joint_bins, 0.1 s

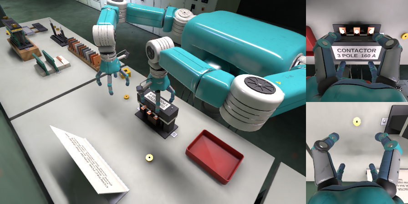R joints 81 66 -69 107 97 -90 5, 445 -265 130, -1 0 -100, 60 80 -1, 105, tips 0 -59 123, 59 0 123, 0 59 123, -59 0 123. L joints 99 15 -73 90 -83 89 58, 357 -69 133, 0 0 -100, 80 -60 0, 95, tips 0 53 123, 55 0 123, 0 -55 123, -55 0 123. Torso joints 454. Base. Camera 670 288 588, -45 -55 -70, -79 61 3

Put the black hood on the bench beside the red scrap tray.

128 128 128 128 128 128 128 212 128 128 128 128 128 128 128 128 128 128 128 128 127 127 126 128 127 127 128 182 128 128 128 127 128 128 128 129 128 129 128 128 128 128 128 128
